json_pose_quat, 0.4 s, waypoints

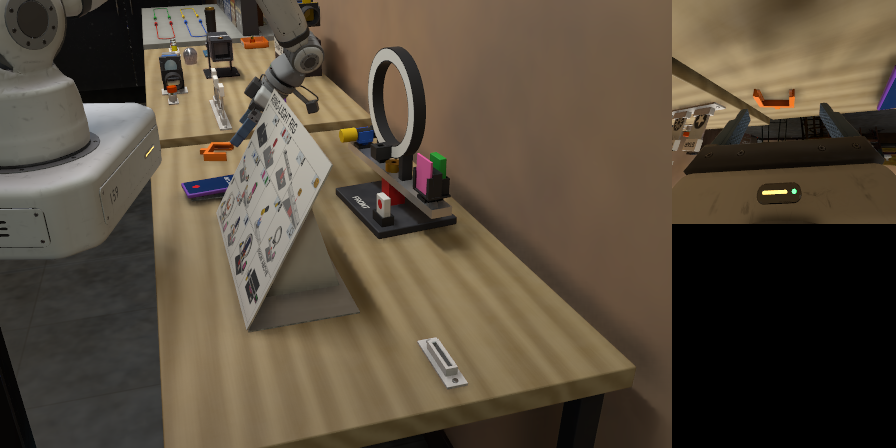R 221 594 783, -64 10 -76, -4 -99 -10, 101. Base. Camera 461 -763 1220, -3 90 -44, 100 2 -2
{"arm": {"position": [0.221, 0.594, 0.783], "rotation": [0.052, -0.938, 0.001, 0.342], "gripper": 0.101}, "base": [0.000, 0.000, 0.000]}

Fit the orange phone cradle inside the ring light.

{"arm": {"position": [0.168, 0.616, 0.769], "rotation": [0.009, -0.904, 0.017, 0.428]}, "base": [0.000, 0.000, 0.001]}
